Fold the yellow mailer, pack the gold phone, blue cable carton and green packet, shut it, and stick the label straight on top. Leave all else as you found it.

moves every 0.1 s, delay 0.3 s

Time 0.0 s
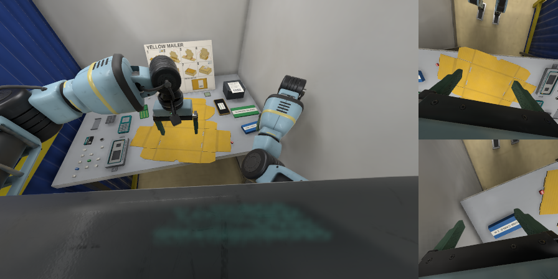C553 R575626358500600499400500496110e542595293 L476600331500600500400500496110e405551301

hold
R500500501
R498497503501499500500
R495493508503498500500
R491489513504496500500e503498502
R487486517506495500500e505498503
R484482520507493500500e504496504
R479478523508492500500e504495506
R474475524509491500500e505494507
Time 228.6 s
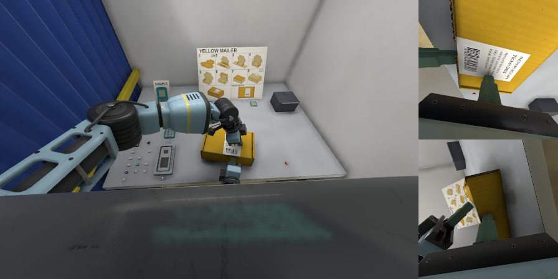C553 R529634324520534592492594467000e592622251 L539629337540592501517491598000e448563306

L500504491
hold
hold
R499497489500499500522 L501491499500501500500
R497495478500498500500e504501492 L501480500501500500500
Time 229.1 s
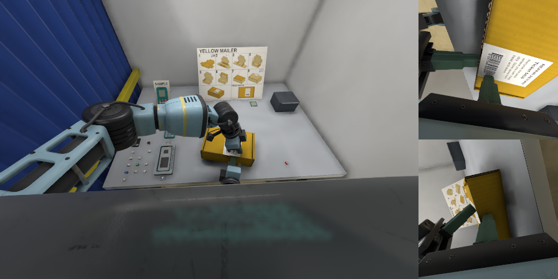C553 R529635324520534592492594467000e592622251 L537629329539592494518499598000e445563307

R497496482500498500500e504498501 L501481502
R498499493e504495512 L500493501
Re503494517
R499496495499500500533 L492490502502500500533e491488502
R498486484497500500500e498500502 L478472502506499502500
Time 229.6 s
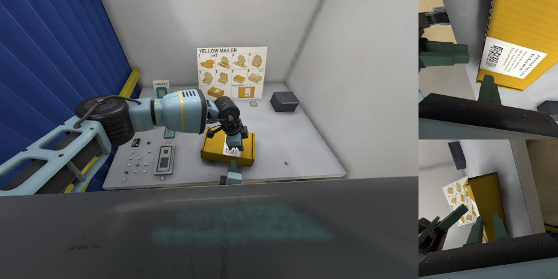C553 R528633318518534592493594467022e593622249 L537623328539592494518498598000e444560307

R496480480496500500524e496500504 L471464502508498502540
R497483486496500500500e495500507 L473473501507499501530
R498487492497500500506e496499509 L477482501505499500533
R499487494498500501500e496497513 L478484502505499500500
R500485495498500501500e496496514 L474484502505499500500
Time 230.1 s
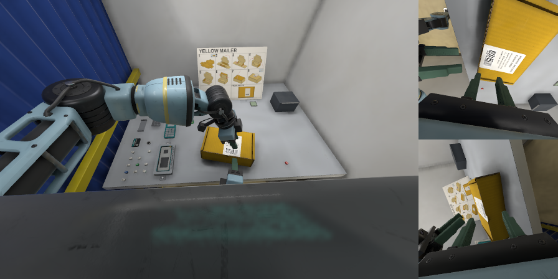C553 R527627312517538591493593463060e593620254 L528612329537593503517490598041e435551309

R500485496496500500500e494498510 L467488502504499500500
R499487498497500500500e493500506 L471492502503500500500
R499493500e496500502 L485497501502500500500
Re498500500
R501500500
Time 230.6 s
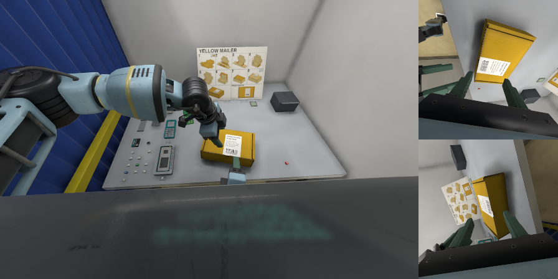C553 R527619308517543589492590458066e591619260 L513604330537592513515480597067e420543306

hold
hold
hold
L499500501
hold
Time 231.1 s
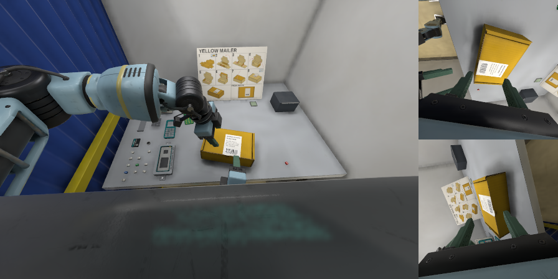C553 R527618308517543588492590457066e590619260 L511604330537592514515479597067e416543305

R499500500
L500501500
hold
hold
hold
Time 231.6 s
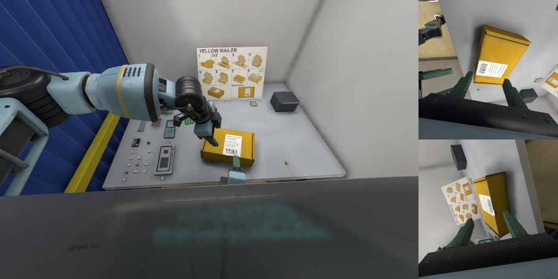C553 R526618308517543588492590457066e590619260 L511604330537592514515479597067e416543305

hold
hold
hold
hold
hold
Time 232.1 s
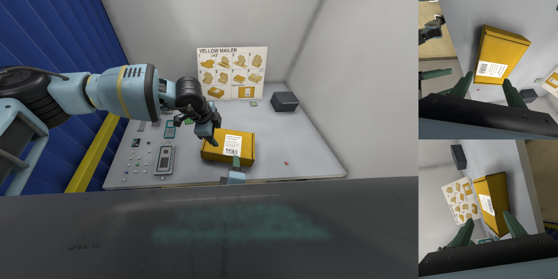C553 R526618308517543588492590457066e590619260 L511604330537592514515480597067e416543305

hold
hold
hold
hold
hold
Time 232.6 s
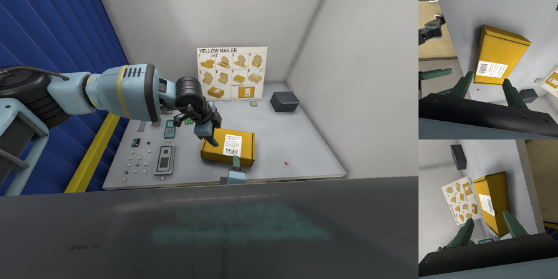C553 R526618308517543588492590457066e590619260 L511604330537592514515480597067e416543305

done
